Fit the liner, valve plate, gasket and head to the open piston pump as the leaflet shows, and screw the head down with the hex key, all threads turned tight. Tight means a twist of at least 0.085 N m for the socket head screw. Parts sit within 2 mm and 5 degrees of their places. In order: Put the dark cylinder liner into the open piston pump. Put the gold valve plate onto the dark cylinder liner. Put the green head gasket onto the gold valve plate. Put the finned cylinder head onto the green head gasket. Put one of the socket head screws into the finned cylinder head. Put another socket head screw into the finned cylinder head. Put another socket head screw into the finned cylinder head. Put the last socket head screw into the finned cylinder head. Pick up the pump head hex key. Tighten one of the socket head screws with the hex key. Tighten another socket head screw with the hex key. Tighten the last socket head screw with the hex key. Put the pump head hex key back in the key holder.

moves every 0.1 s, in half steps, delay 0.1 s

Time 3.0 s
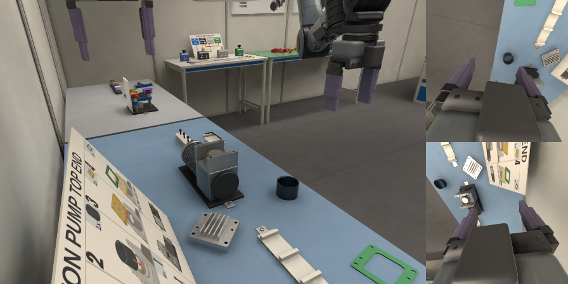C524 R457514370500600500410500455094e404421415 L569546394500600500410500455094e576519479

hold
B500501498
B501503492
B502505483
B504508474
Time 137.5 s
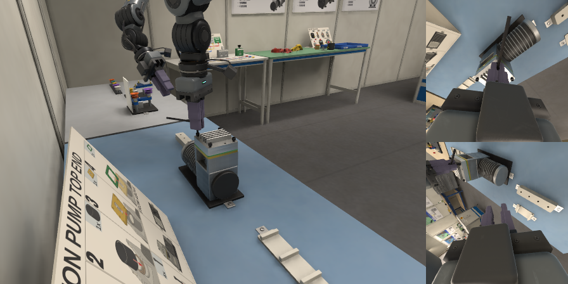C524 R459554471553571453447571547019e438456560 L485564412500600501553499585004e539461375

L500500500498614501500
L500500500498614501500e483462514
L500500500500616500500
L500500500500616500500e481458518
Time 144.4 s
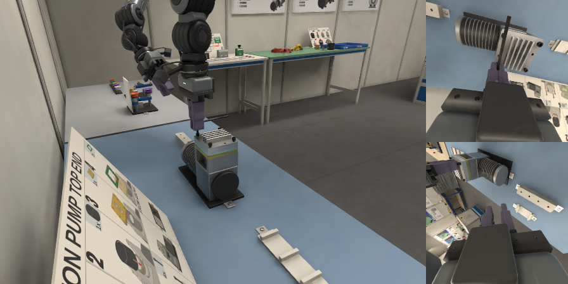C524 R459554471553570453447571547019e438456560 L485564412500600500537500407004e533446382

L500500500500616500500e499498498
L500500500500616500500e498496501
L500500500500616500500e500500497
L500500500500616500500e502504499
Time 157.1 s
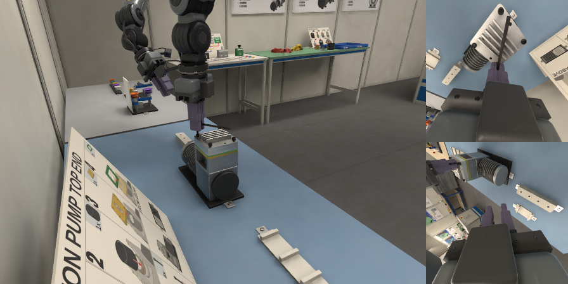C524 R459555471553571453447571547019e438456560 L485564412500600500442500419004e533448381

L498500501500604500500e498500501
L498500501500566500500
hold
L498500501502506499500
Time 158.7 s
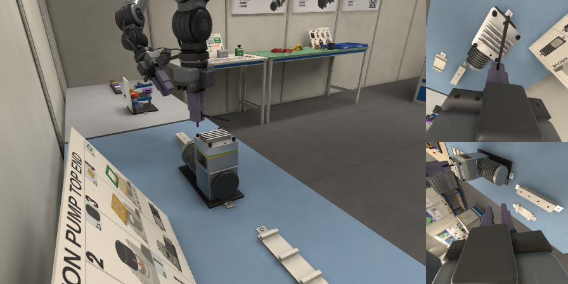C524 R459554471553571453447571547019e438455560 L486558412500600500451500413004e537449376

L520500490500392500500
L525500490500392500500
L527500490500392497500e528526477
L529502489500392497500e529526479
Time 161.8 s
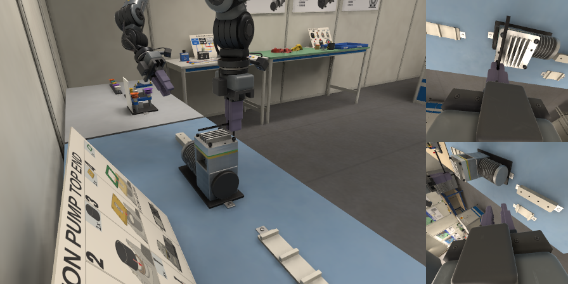C524 R459554471553571453447571547019e438455560 L508562403500600500456500590004e560465360

L500510500e497496500
L500506500
hold
hold
hold
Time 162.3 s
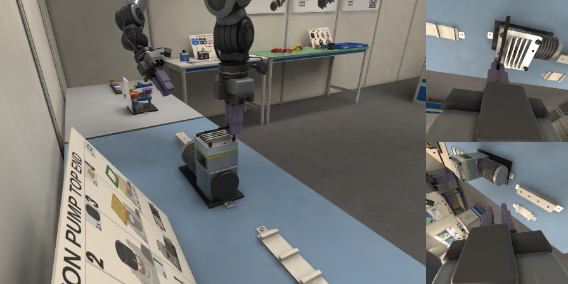C524 R459554471553571453447571547019e438455560 L508563403500600500456500590004e559465360

L500500500501546502500
L500500500501592502500
L500500500500608500500
L500500500499608498500e482470506
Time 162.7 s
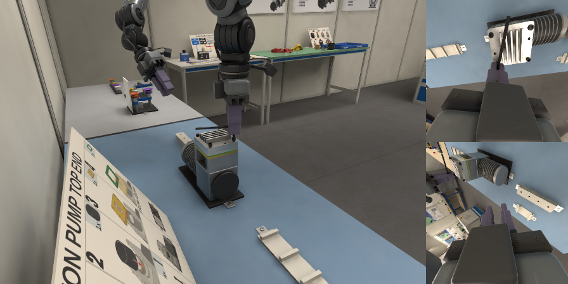C524 R459554471553570453447571547019e438455560 L508563403499600501499499600004e559464360

L500500500500608500500
L500500500498608501500e485466503
L500500500498608501500
L500500500500608500500
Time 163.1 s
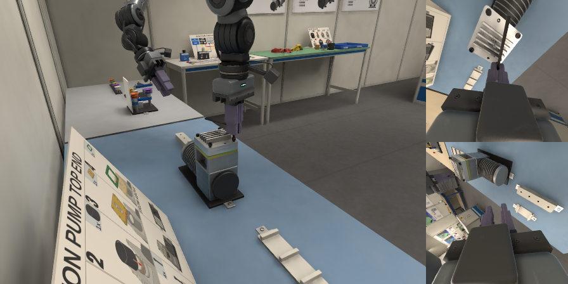C524 R459555471553570453447571547019e438455560 L508563403500600500573500568004e556457361

L499500498500608500500e481470511
Re502502499 L500500500500608500500
L500500500498608501500
L500500500500610503500
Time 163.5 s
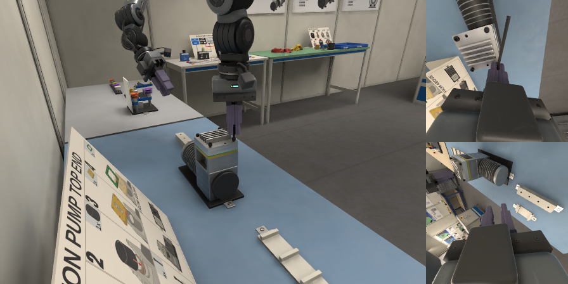C524 R459555471553571453447571547019e438455560 L508564403500600501600500492004e552451363

L499500498500610500500e491486504
L500500500500608500500
L500500500498608501500e497496502
L500500500498608501500e502506496
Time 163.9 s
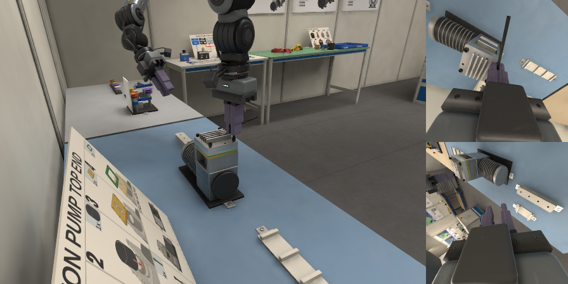C524 R459554471553571453447571547019e438456560 L508564403500600501569500428004e550446364

L500500500500608500500e500504500
L499500498502608499500e500504497
L500500500500608500500
L500500500501608502500e500498500
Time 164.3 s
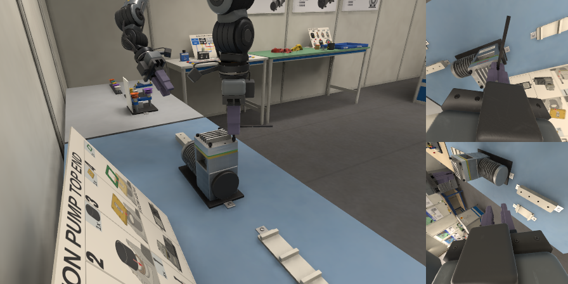C524 R459554471553570453447571547019e438456560 L508564403500600501484501401004e550447364

L500500500500610500500e502502496
L500500500500608500500e502504496
L500500500500608500500e497498502
L500500500500608500500e498500501
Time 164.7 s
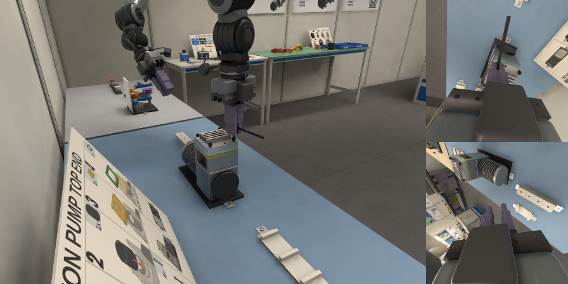C524 R459554471553571453447571547019e438456560 L508564403500600500416500445004e550447364

L500500500500610500500
L500500500501600502500
L500492500500556500500
L500486500500504500500
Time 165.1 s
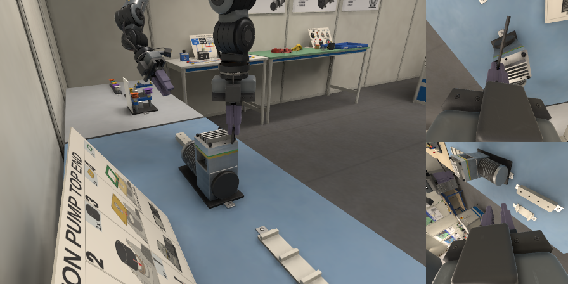C524 R459554471553571453447571547019e438456560 L508564403500600501401500517004e549444365

L500488500500448500500
L499496498500406500500
L498500501500388500500
L500500500499386498500
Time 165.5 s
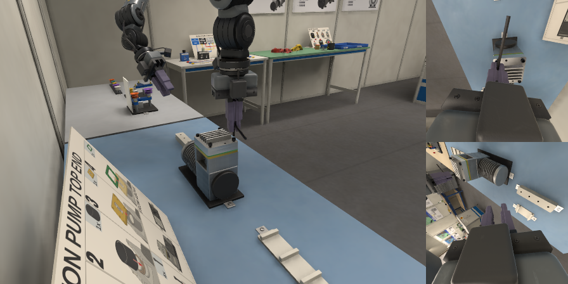C524 R459554471553571453447571547019e438456560 L507562403500600501404500470004e551446364

L500500500499386498500
L500500500500386500500
L500500500500386500500e514526492
L500500500500386500500
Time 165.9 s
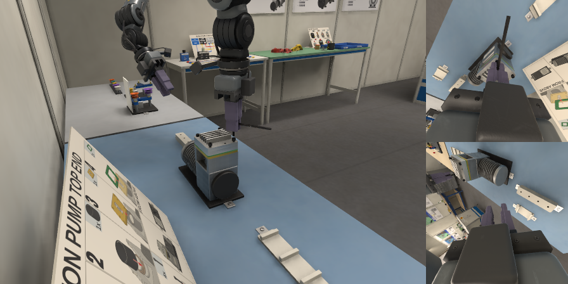C524 R459554471553571453447571547019e438456560 L508561403500600501461501408004e554453361

L498500501500386500500
L500502500500386500500e509522499
L500502497499386498500
L500500500500386500500
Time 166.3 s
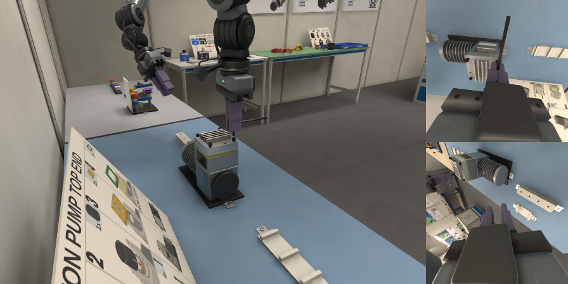C524 R459554471553570453447571547019e438456560 L507562403500600500546500411004e557459360

L501500502500386500500e510522497
L500500500500386500500e502504499
L499500498500386500500e498500501
L500500500502386499500e501506502
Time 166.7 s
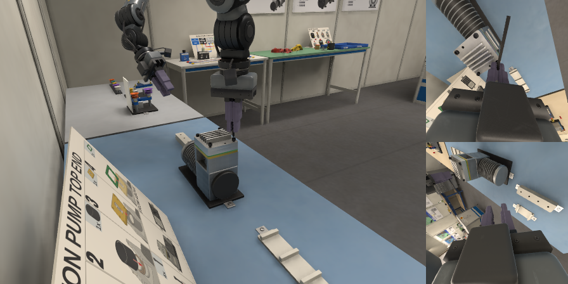C524 R459554471553571453447571547019e438456560 L507562403499600500598501478004e559463360

L501500502502386499500e500500500
L500500500500386500500
L500500500500386500500e498500501
L500500500502386499500e498498501
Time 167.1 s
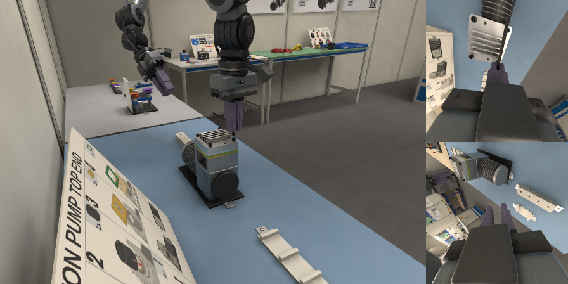C524 R459554471553571453447571547019e438456560 L507562403499600500586500551004e560464360

L500500500502386499500e498498501
L502500499500386500500e500500500
L500500500500386500500e498500501
L500500500500394500500e498500501
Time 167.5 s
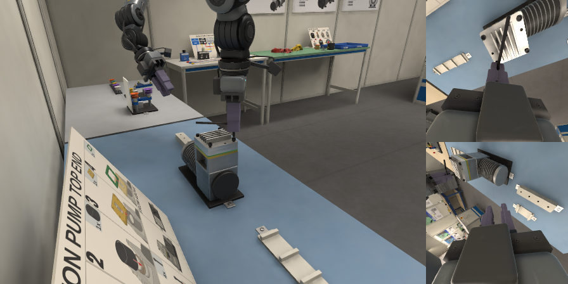C524 R459554471553571453447571547019e438456560 L508562403500600500505500600004e559464360

L500500500500434500500
L500500500500476500500
hold
hold
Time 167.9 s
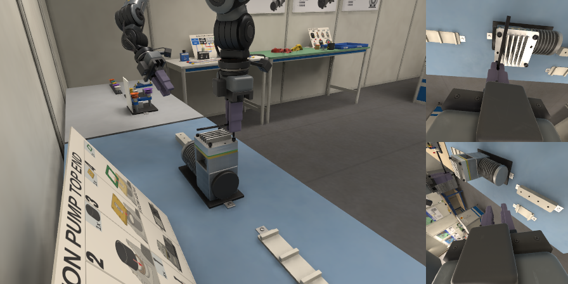C524 R459554471553571453447571547019e438456560 L508562403500600500465500594004e559464360

L501502502502502499500
L501504502
L500508500
L500510500500508500500
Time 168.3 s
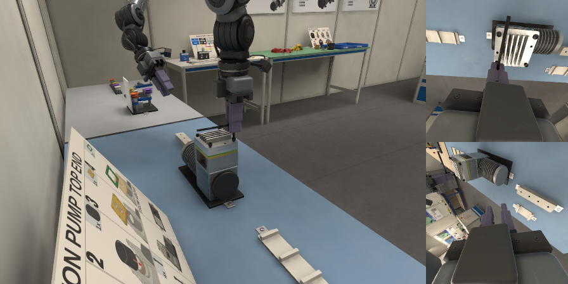C524 R459554471553571453447571547019e438456560 L508562403500600501466499594004e559464360

L500508500500548500500e490486503
L500504500500592500500e485474503
L500500500500612500500
L500500500498616501500e484468504
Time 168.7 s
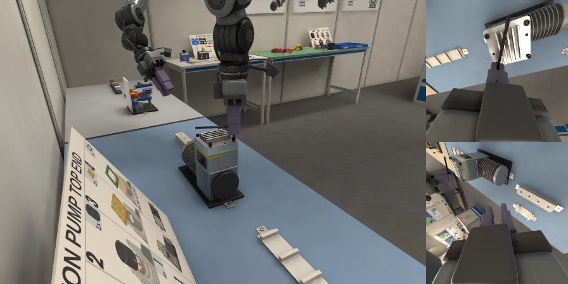C524 R459554471553571453447571547019e438456560 L508564403500600501512499599004e558462360

L500500500498616501500
L500500500500614500500
L500500500500614500500e483464507
L500500500500616500500
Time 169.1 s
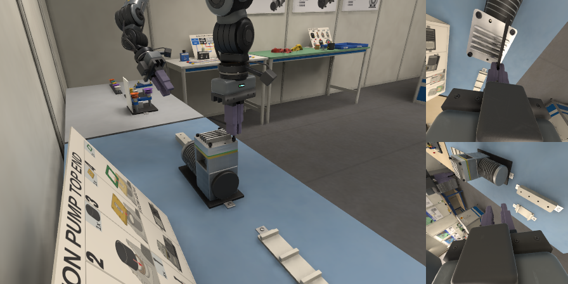C524 R459554471553571453447571547019e438456560 L508564403500600500584500554004e554455361

L500500500500616500500
L500500500500616500500e481466511
L500500500501614502500e490480507
Re498498497 L500500500500614500500e497494502
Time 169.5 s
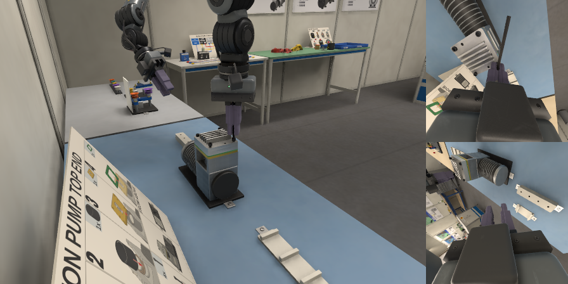C524 R459554471553570453447571547019e438456560 L508564403500600500595500469004e550448364

Re500498500 L500500500500616500500e500502500
L500500500500616500500e499502498
L500500500501616502500e498494501
L500500500501616502500e500498500
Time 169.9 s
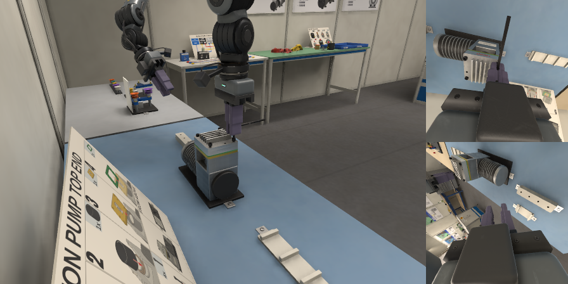C524 R459554471553570453447571547019e438456560 L508564403500600500536500407004e550447364

L500500500500614500500e498500501
L500500500500614500500e498502501
L500500500500616500500e500500497
L500500500500616500500e500500497
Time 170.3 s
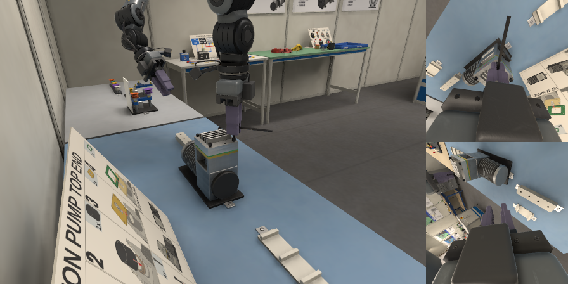C524 R459554471553571453447571547019e438456560 L508564403500600500452500412004e549447364

L500500500500616500500e502504496
L500500500500616500500e500502497
L500500500500614500500e498500501
L500500500502606499500
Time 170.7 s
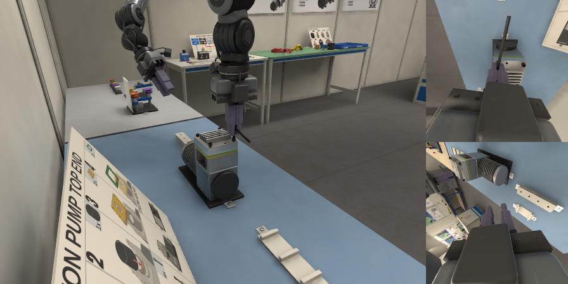C524 R459554471553571453447571547019e438456560 L508564403500600500402500482004e550447364

L500492500502562499500
L500486500500506500500
L500488500500448500500
L500496500500404500500
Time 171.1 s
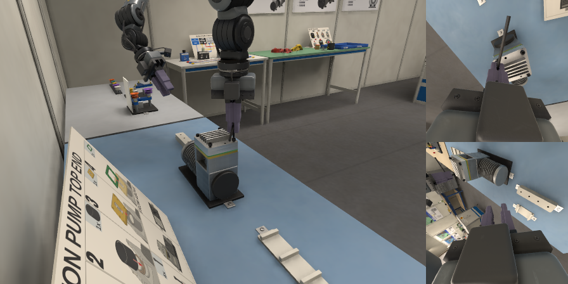C524 R459554471553571453447571547019e438456560 L507562403500600500401500511004e549445365

L498500501500388500500
L498500501500386500500
L500500500499386498500
L500500500499386498500
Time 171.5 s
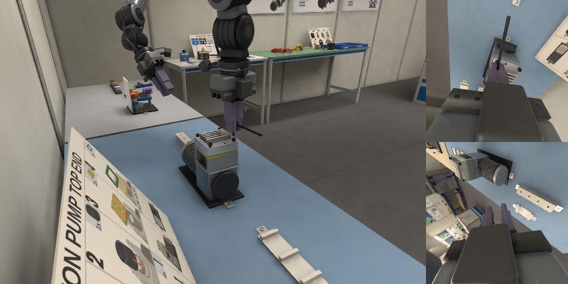C524 R459554471553571453447571547019e438456560 L507562403500600501426501433004e553451362

L500500500500386500500
L500500500498386501500
L500502500499386498500e504514499
L500502500499386498500
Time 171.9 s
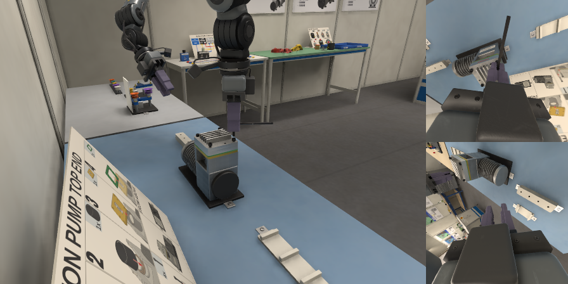C524 R459554471553570453447571547019e438456560 L508562403500600501504501400004e557459360

L499500498500386500500
L500500500500386500500
L500500500499386498500e503508500
L500500500499386498500e497494500
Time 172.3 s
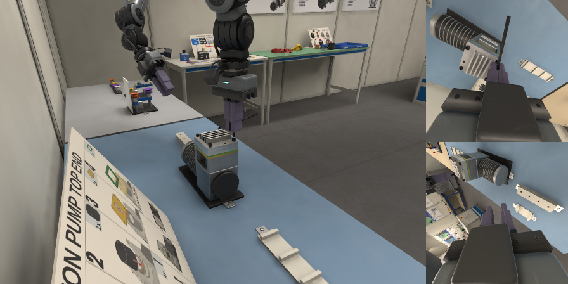C524 R459554471553570453447571547019e438456560 L508562403500600501579500438004e559464360

L500500500500386500500e500500500
L503500500500386500500e502500499
L500500500500386500500e503506500
L497500500500386500500e498500501
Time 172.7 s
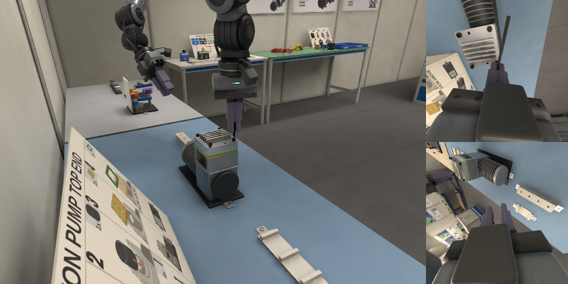C524 R459554471553571453447571547019e438456560 L508562403500600500598500521004e559463360

L500500500500386500500e498500501
L500500500500386500500e497492500
L500500500502386499500
L500498500502386499500e498498501
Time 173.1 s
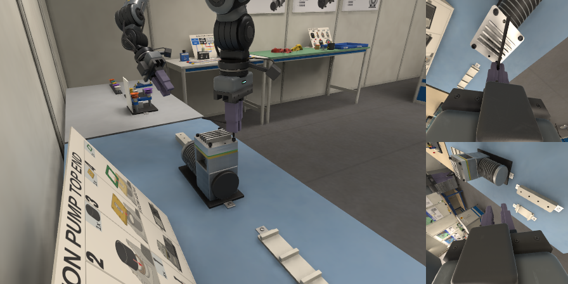C524 R459554471553571453447571547019e438456560 L507562403500600500547500588004e559463360

L503500500499386498500e498500501
L500500500499394498500
L500502500500434500500
L500500500500476500500
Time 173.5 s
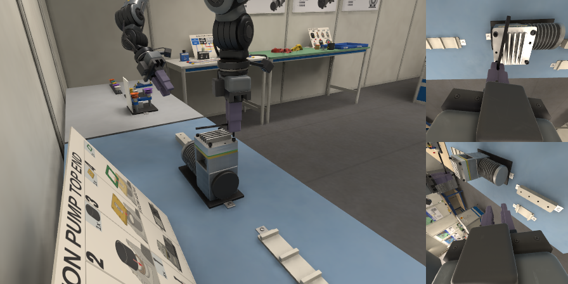C524 R459554471553571453447571547019e438456560 L508562403501600500476500597004e559465360

hold
hold
L500504500
L500506500
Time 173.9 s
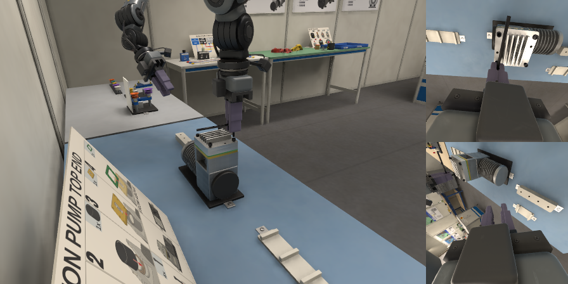C524 R459554471553571453447571547019e438456560 L508562403500600500465500594004e560466360

L500508500
L500510500500508503500
L500508500500550503500e494486499
L500502500500592500500e487470499
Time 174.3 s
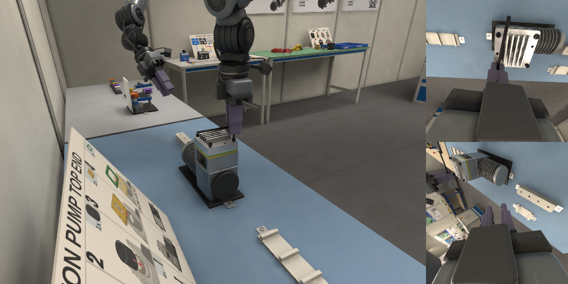C524 R459554471553571453447571547019e438455560 L508564403500600500473500596004e560467360

L500500500500610500500
L500500500500614500500
L500500500500616500500e482468506
L500500500498616501500
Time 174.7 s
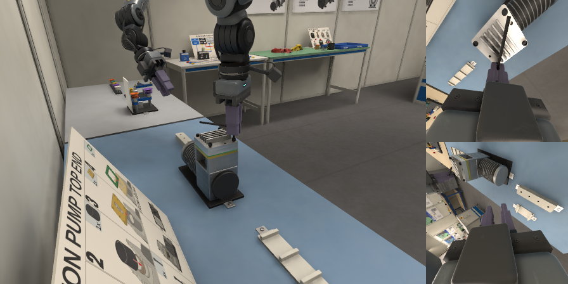C524 R459554471553571453447571547019e438456560 L508564403500600501553499585004e557461360

L500500500498616501500
L500500500500616500500e483464507
L500500500500616500500
L500500500498616501500
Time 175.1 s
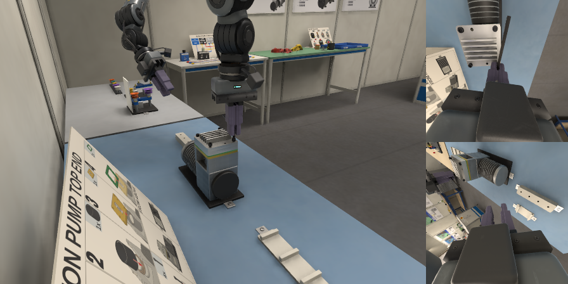C524 R459554471553571453447571547019e438456560 L508564403500600501599500512004e554454362

L500500500498614501500e479466512
L500502500500614500500e484480509
L500502500500616500500e492490506
Re500500500 L500502500500616500500e500502500
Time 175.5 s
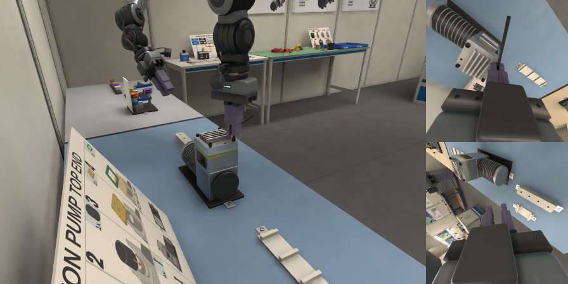C524 R459554471553570453447571547019e438456560 L508564403500600500573500432004e550447364

L500502500500616500500e502508496
L500502500500614500500e499502498
L500502500501614502500e500504497
L500502500500616500500e499500498
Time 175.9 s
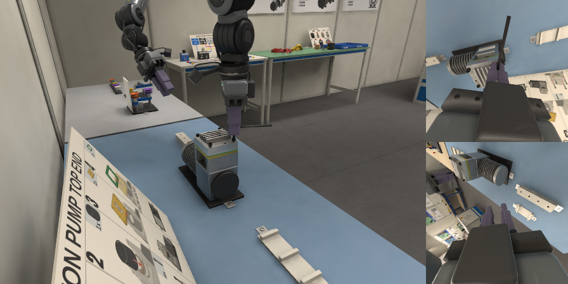C524 R459554471553571453447571547019e438456560 L508564403500600500505500400004e550447364

Re500500500 L500502500500616500500e500502500
L500502500500616500500e500502497
Re503502500 L500502500500614500500e500500500
L500502500500614500500e499502498
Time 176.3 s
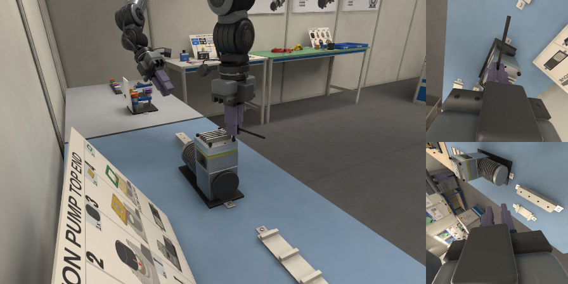C524 R459554471553571453447571547019e438456560 L508564403500600500419500442004e550447364

L500502500500616500500e497496502
L500500500500606500500
L500494500500560500500
L500486500500506500500
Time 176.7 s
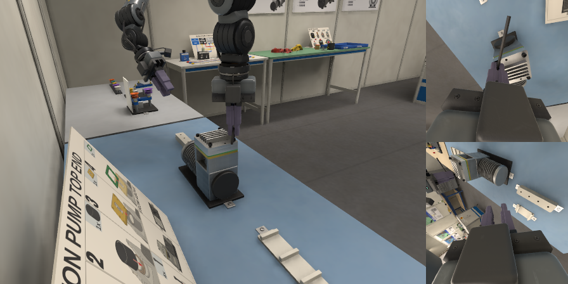C524 R459554471553571453447571547019e438456560 L508564403500600500401500517004e549445365

L500488500500448500500
L498494501500406500500
L500500500500388500500
L499500498500386500500
